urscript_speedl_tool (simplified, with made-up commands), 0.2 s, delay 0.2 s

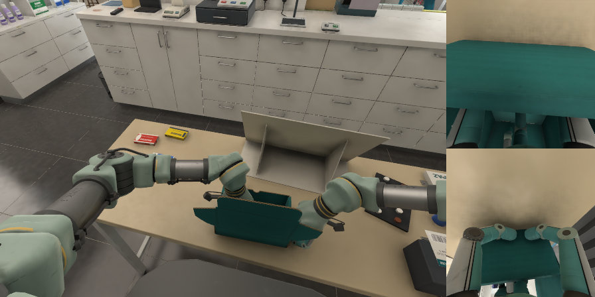R 196 657 284, -43 90 -2, -59 -30 -75, 18, tips 0 -16 132, 14 8 133, -16 9 134. L 57 670 335, 16 98 -8, -36 13 92, 0, tips 0 8 128, 6 -5 129, -7 -4 130. Base. Camera 670, 0 71 70, 100 0 0

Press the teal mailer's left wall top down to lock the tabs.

right: speedl(in_tool([0.000, 0.000, 0.000, 0.00, 0.00, 0.00]), a=5)
right: rq_move(249)
right: set_thumb([0.000, 0.000, 0.000])
right: set_index([0.000, 0.000, 0.000])
right: set_middle([0.008, -0.002, -0.007])
left: speedl(in_tool([-0.019, -0.026, -0.165, 0.00, 0.00, 0.00]), a=5)
left: rq_move(255)
left: set_thumb([0.000, 0.020, 0.019])
left: set_index([0.032, -0.018, 0.033])
left: set_middle([-0.029, -0.019, 0.035])
set_base([0.000, 0.000, 0.00])
